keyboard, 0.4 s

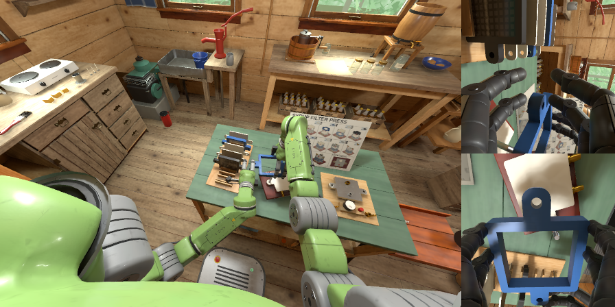R 232 657 419, -1 100 -2, -7 -2 -100, 114, tips 18 -66 148, 18 64 148, -18 64 148, -18 -65 148. L 85 661 418, 13 37 92, 9 -93 36, 28, tips 18 22 146, 18 -22 146, -18 -22 146, -18 22 146. Base. Camera 835, 0 80 60, 100 0 0

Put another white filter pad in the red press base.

R> d66 f14 s7 i1 q11 x15 L> a20 f2 w80 k28 e2 j6 x1
